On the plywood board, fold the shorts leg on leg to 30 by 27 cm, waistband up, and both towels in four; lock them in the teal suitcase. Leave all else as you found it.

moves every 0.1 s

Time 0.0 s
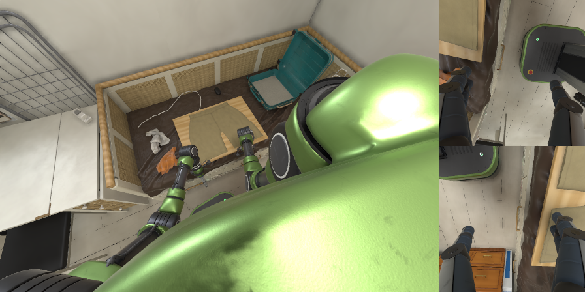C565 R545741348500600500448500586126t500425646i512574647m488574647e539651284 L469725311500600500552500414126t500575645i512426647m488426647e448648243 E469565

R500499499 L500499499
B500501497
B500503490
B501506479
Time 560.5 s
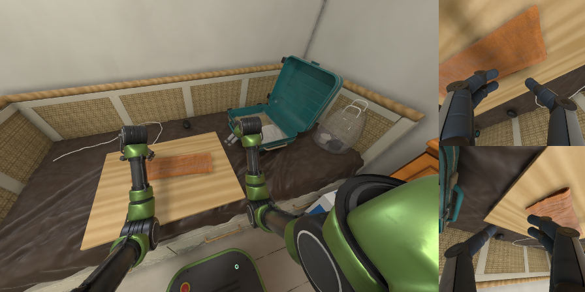C546 R516638398456585529452505412052t500465645i512534647m488534647e543649302 L407641369498597525407489536044t500531645i512470647m488470646e437640280 E482546

R515492507492507501500 L562508513499485494500
R514492507492508501500 L563510512500486494500
R513492507492508502500 L563511511500487495500
R513492507492509502500 L563513510500488495500
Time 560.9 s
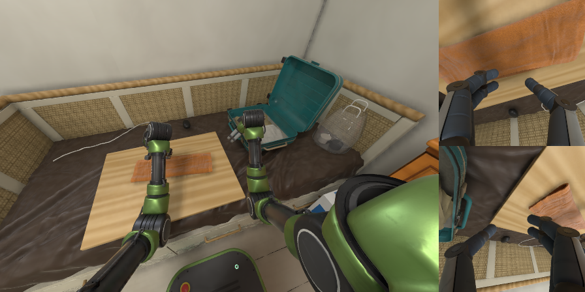C546 R522636399457587524444495418052t500465645i512534647m488534647e544645308 L430645373500597525402495519044t500531645i512470647m488470646e445638283 E482546

R513493506492509502500 L563515509499488495500
R512493506492509502500 L562517507499488495500
R512494506492509503500 L561518507500489495500
R511494507492509503500 L559518506500489495500
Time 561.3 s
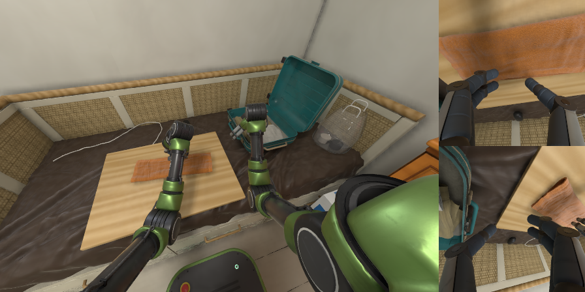C546 R526634402457588521436486425052t500465645i512534647m488534647e544641313 L450650376502597524400501506044t500531645i512470647m488470646e454636285 E482546

R512495506492508503500 L557519506500489495500
R511495506493508502500 L554519506500490496500
R511495506493507502500 L551519506499490496500
R511495506493508503500 L548519505498491498500
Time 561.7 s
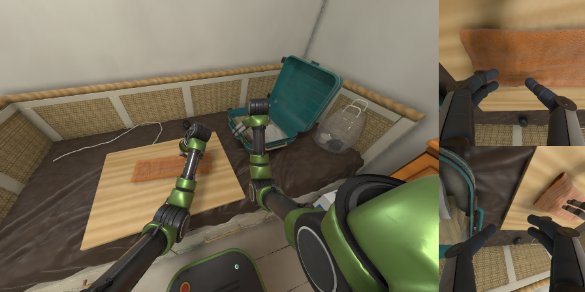C546 R529633404456588517430479432052t500465645i512534647m488534647e546638318 L467657378503597524400505495044t500531645i512470647m488470646e461633287 E482546

R512496505493508504500 L545518506497491501500
R512496505494509504500 L542518506495492504500
R511497505494509505500 L539517507494493506500
R511497505494509505500 L535517506494494506500
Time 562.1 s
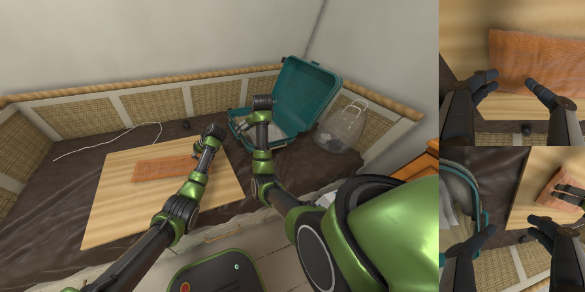C546 R533632406453587515425470441052t500465645i512534647m488534647e548635321 L481663381497598519401500485044t500531645i512470647m488470646e470625292 E482546

R510497504495508505500 L530515505494495506500
L520510502496496504500
R503498501 L511505500
R501499500499501500500
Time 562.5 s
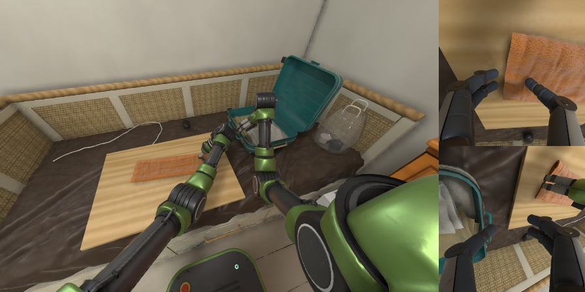C546 R535631407451586515423465446052t500465645i512534647m488534647e549633323 L487666382492599514402495481044t500531645i512470647m488470646e476615297 E482546

hold
hold
hold
L500502499500500501500
L500505499499500502500
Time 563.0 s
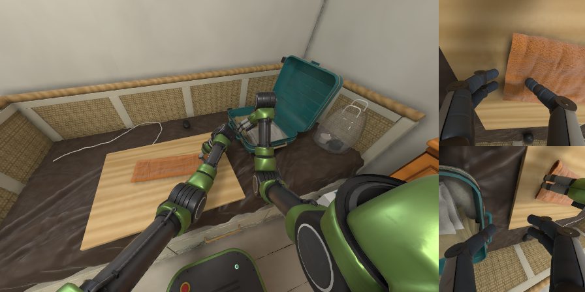C546 R535632407451586514423465447052t500465645i512534647m488534647e549633323 L487666382492599514402495481044t500531645i512470647m488470646e476615297 E482546

L500508500498500503500
L500509500498499504500
hold
hold
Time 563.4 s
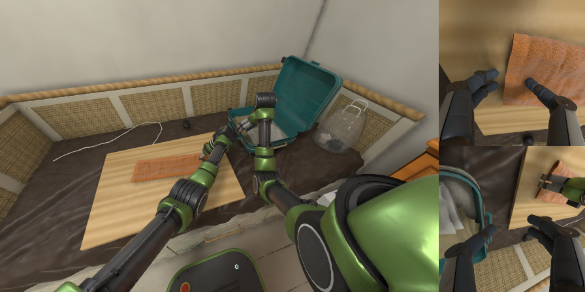C546 R535632407451586514423465447052t500465645i512534647m488534647e549633323 L487670382488599512402490481044t500531645i512470647m488470646e478611299 E482546

L499500499
hold
hold
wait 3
L499499498
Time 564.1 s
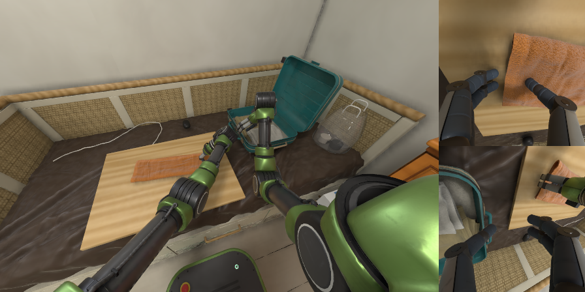C546 R535632407451586514423465447052t500465645i512534647m488534647e549633323 L487670382488599512402490481044t500531645i512470647m488470646e478610299 E482546

hold
hold
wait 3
L499500498
hold
